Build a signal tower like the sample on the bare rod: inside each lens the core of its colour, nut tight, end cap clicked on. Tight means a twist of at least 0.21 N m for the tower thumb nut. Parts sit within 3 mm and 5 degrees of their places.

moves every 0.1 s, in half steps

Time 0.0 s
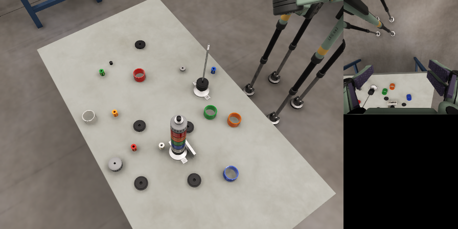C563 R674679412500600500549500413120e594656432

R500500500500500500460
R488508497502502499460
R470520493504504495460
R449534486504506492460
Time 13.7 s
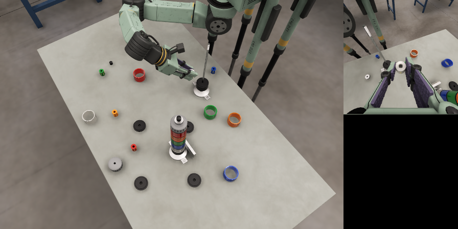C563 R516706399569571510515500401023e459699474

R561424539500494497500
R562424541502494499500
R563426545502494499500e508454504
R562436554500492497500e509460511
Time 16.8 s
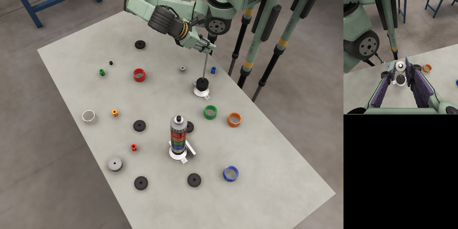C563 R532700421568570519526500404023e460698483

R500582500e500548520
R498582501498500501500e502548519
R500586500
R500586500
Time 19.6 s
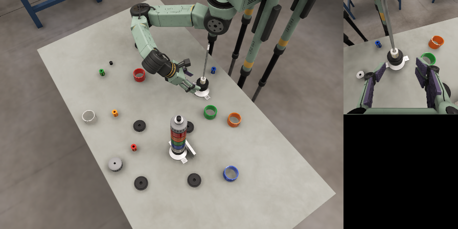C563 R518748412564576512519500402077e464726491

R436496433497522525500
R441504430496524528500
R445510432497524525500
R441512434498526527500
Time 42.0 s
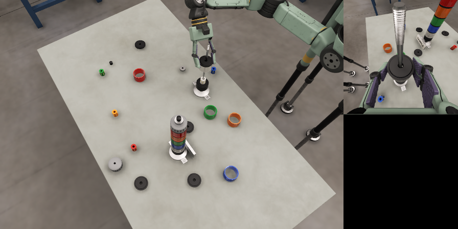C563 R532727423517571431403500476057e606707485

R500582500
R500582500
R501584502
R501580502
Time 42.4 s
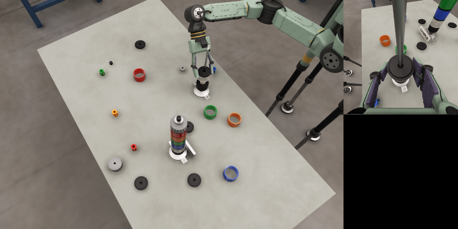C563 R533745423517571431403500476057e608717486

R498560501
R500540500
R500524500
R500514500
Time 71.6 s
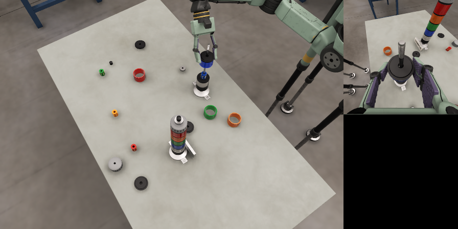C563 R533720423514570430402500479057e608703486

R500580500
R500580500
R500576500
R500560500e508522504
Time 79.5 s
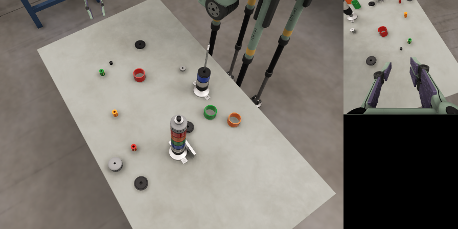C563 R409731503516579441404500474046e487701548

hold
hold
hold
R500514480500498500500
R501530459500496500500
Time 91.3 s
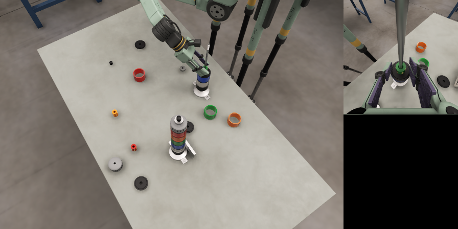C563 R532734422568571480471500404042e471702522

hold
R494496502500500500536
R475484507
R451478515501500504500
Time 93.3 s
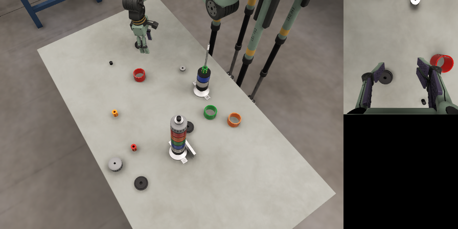C563 R466758480513599496474499404078e501700560

R446540584506496521500
R453540574506496518500
R463538557505496514500
R475532537503498510500
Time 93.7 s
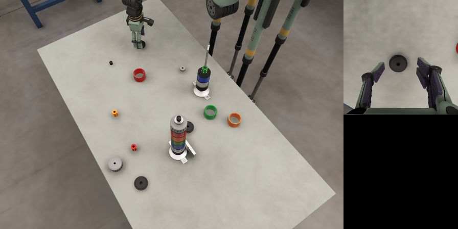C563 R457767494502600499476500403078e510703566

R486524518
R493518508
R497512502501498502500
hold
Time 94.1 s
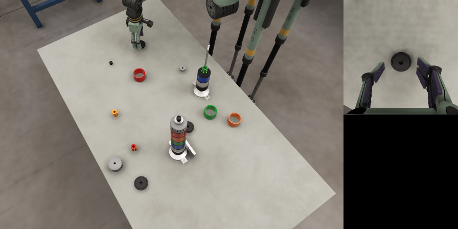C563 R455770496500600500477500403078e511705567

hold
hold
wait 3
R502508499
R502518499
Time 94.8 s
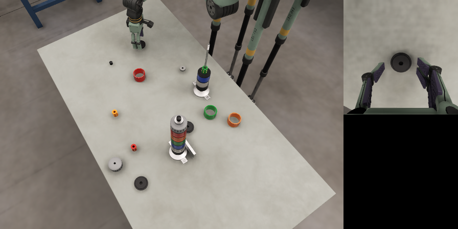C563 R455771496500600500477500403078e511705567

R499520498
R499518498
R500514500
R500510500
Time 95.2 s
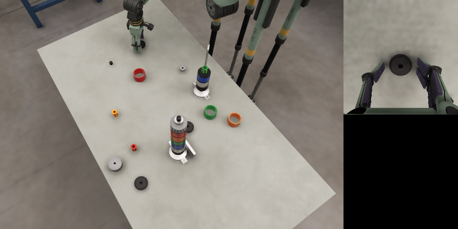C563 R455775496500600500477500403078e511707567

hold
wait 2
R500500500500500500476
hold
hold
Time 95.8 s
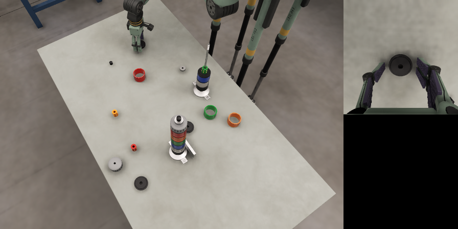C563 R455775496500600500477500403073e511707567

hold
hold
hold
R504488495500502500496
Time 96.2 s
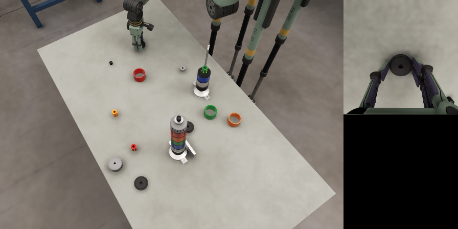C563 R455775496500600500477500403057e511707567

R507466487
R519452465
R534454439
R546464416500500500500
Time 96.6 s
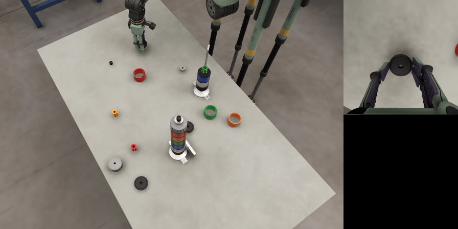C563 R459767488500600500476500403057e508703565

R552476407
R551486405
R551494405
R551496405499502498500
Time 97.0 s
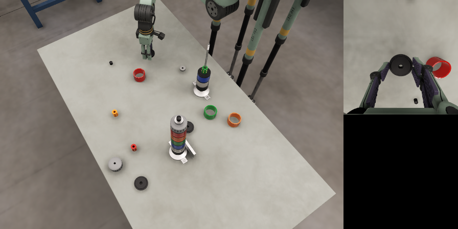C563 R470763468500600501476500403057e494699555

R552494404e431500430
R553494406
R555494407
R555492407
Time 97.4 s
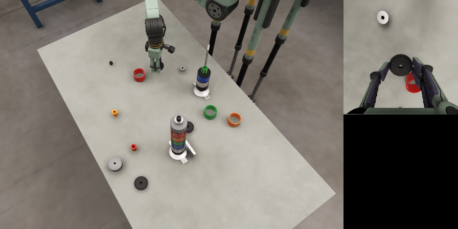C563 R482762447500600501475501403057e479698537

R556490406498502501500
R555490407
R556488409
R558488412499500498500
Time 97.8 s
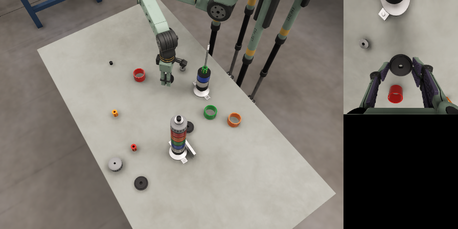C563 R494760426499600501474500403057e468695512

R563486411
R564488415
R570490421
R579494426
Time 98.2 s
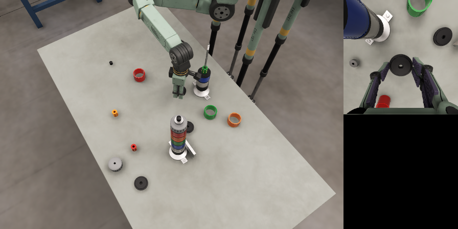C563 R508757408500600501474501403057e465692486

R587496433497498500500e510500391
R589500442497496500500
R595506449499496498500
R585512460500496500500
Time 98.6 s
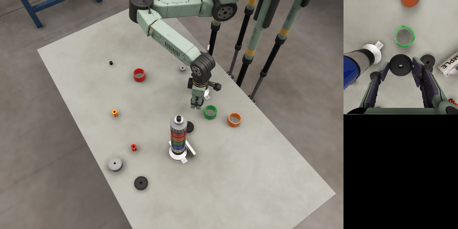C563 R528757394500600500476500403057e468691462

R565514473
R538514483499498498500
R521514491
R509512495
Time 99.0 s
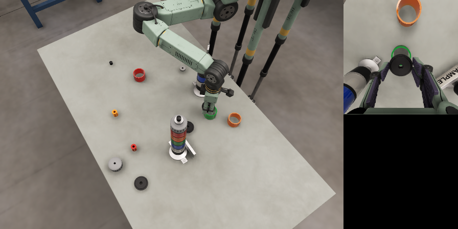C563 R538760390500600500478500402057e472692452

hold
R500504500
hold
hold
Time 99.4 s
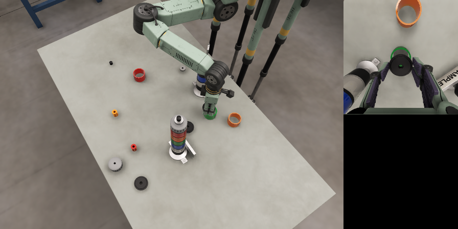C563 R538761390500600500478500402057e472693451

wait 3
R507506499
R513512497
R515516496
R510518497
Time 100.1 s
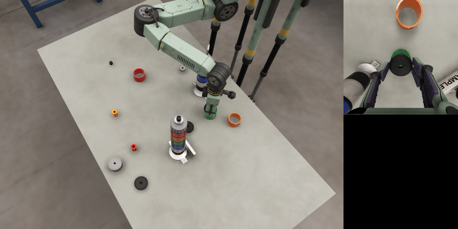C563 R540764389500600500478500402057e473694449

R504516499
R501514502
R500508500
R500506500
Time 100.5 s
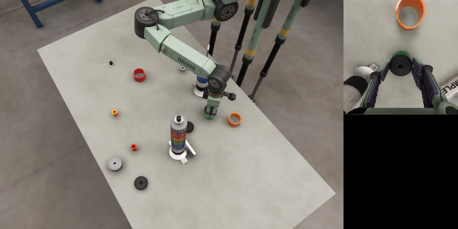C563 R541767389500600500478500402057e473695448

hold
hold
R500500500500500500523
hold
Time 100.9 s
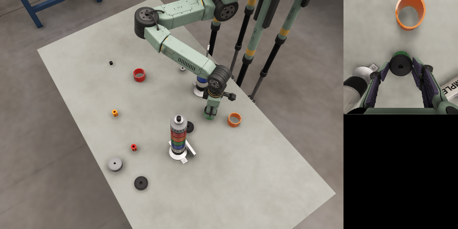C563 R541767389500600500478500402058e473695448

hold
hold
hold
hold
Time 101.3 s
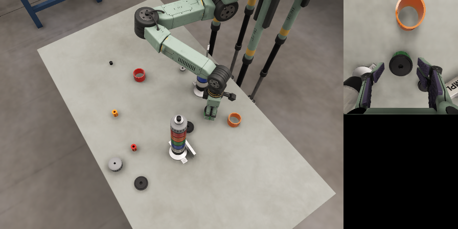C563 R541767389500600500478500402080e473695448

hold
R500502500497500492500
R500504500495500484500
R497508500496500475500
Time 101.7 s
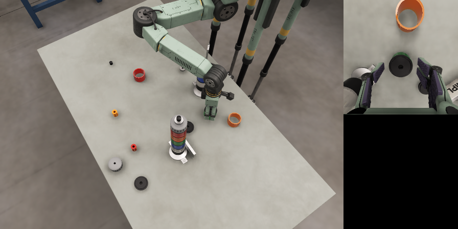C563 R541768389508600498478500402080e471698452

R500508500496500468500
R500508500493500465500
R497508500492500466500
R498508501492502466500
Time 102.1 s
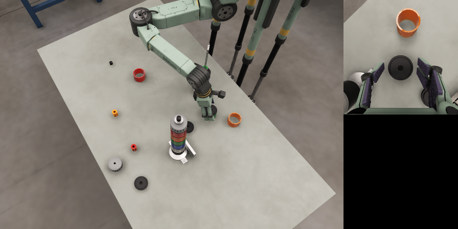C563 R540769389533594493478500402080e466710465

R500508500492502466500
R500508500493500465500
R497508500493500465500
R497506500493500468500
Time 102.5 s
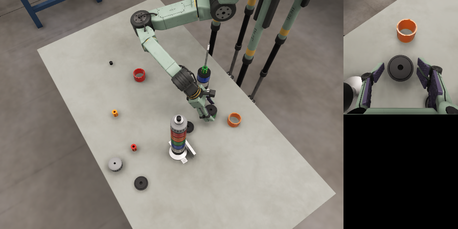C563 R540771389556582487477500403080e466724477

R500506500493500468500
R500506500493500475500
R498504501497500482500
hold
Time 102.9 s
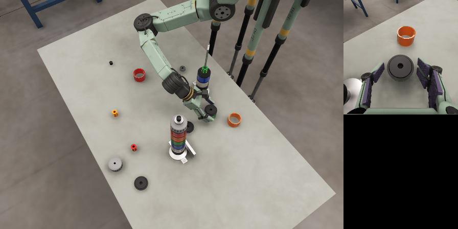C563 R540772389569571484477500403080e468736484

R500500500
R500500500500500500500
R500500500
R500500500500500500473
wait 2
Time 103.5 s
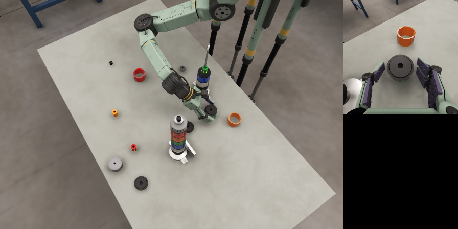C563 R540772389569571484477500403075e468736484

hold
hold
hold
R500496500
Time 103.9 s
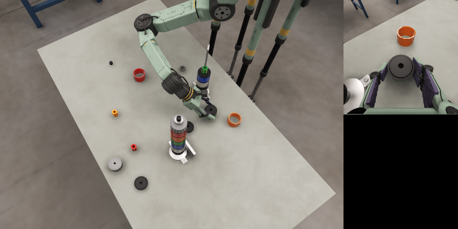C563 R540772389569571484477500403057e468736484

R501476502
R501450504500500500494
R501424507
R500406510500498500500
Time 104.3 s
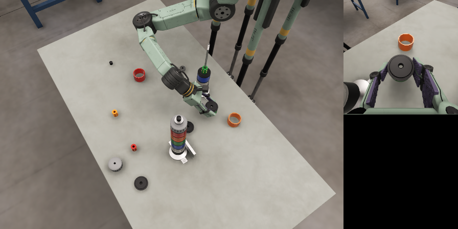C563 R540762390569571484477500403057e467731484

R504398515
R505398519
R503398520500496497500
R503398520
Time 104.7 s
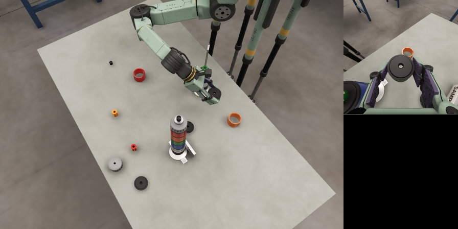C563 R541740394569571485479500402057e465720484

R503398520502496499500
R502398522
R500398523
R497398522
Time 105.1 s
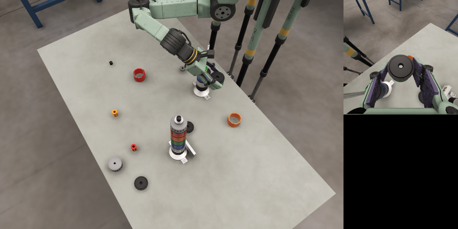C563 R541717399569571486480500402057e464709483

R496398521
R494398522
R492402529
R487404538
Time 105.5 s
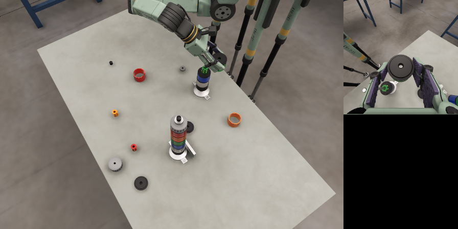C563 R540695404569571486480500402057e464698483

R478422553
R470444566
R470486569
R474526561e499536564
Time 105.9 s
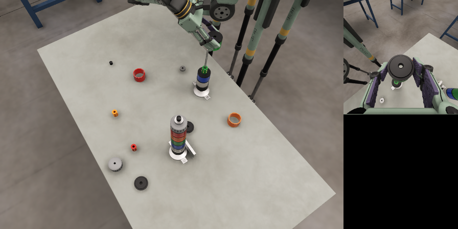C563 R534683418569571486480500402057e464695492

R484548535
R494552512
R499540498
R499528498
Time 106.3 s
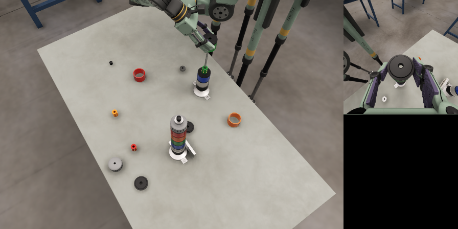C563 R532693422570570487481500402057e464703499

R498518501
R500512500
R500506500
R500504500
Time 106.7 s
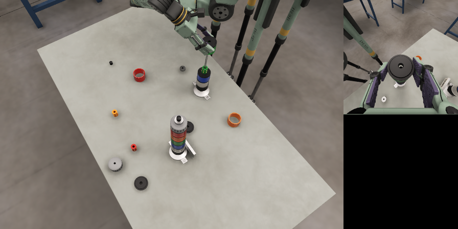C563 R532696422570571486481500402057e464705500

hold
hold
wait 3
R500502500
R502506499
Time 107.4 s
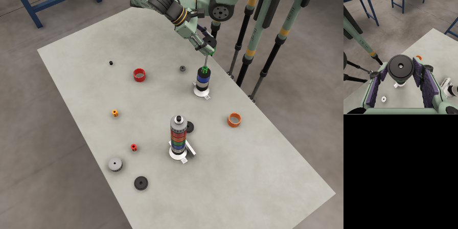C563 R532697422569571486481500402057e464706500

R502508499
R500508500
R500506500
R500504500
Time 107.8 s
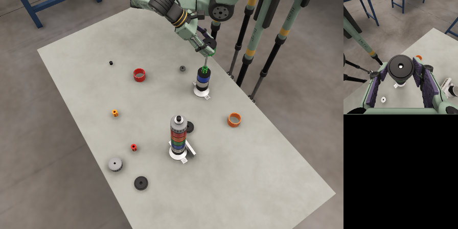C563 R532698422570571486481500402057e464707500

hold
hold
hold
R498518501
R498538501
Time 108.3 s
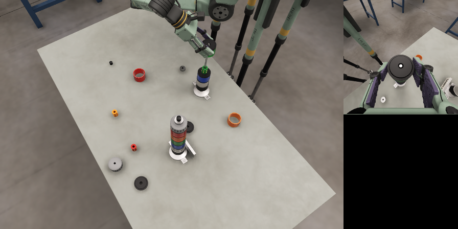C563 R532701422569571486481500402057e464708500

R500556500
R500570500
R500576500
R500576500e510548523
